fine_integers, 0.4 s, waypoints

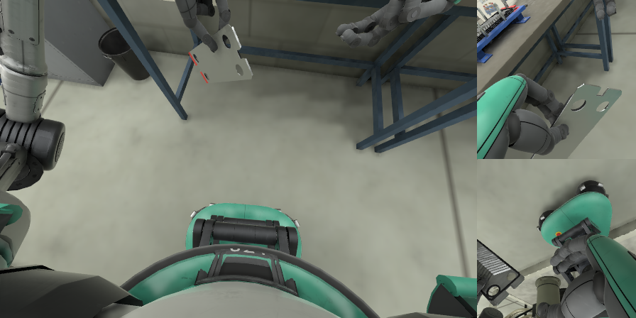R 494 -124 917, -28 93 -25, -18 -31 -94, 52, tips 15 13 125, 24 80 125, 6 81 126, -10 40 66, -21 39 59. L 512 80 846, -15 -22 -96, -66 75 -7, 0, tips 17 -39 124, 24 -53 125, 9 -51 125, -10 -43 56, -22 -42 51. Base. Head 5 52. Camera 221 7 1066, 28 5 -96, 8 -100 -3
49430,-12366,91720,-18407,-340,3936,5236,1500,1320,12461,2396,8038,12542,620,8073,12556,-979,4045,6578,-2143,3911,5946,51210,7990,84619,10117,-27329,2305,0,1682,-3886,12359,2414,-5345,12460,852,-5115,12467,-1023,-4340,5554,-2190,-4168,5076,0,0,0,879,9061

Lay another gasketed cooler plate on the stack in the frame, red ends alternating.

49804,-10680,92879,-16534,2769,4482,6541,1496,410,12462,2398,8953,12545,623,8985,12557,-983,4061,6580,-2073,3932,5887,49647,3355,91303,4831,-28810,1545,0,1740,-6069,11416,2205,-4723,12236,453,-3784,11689,-1037,-4370,5532,-2112,-4077,5155,-18,-2,1,874,9057
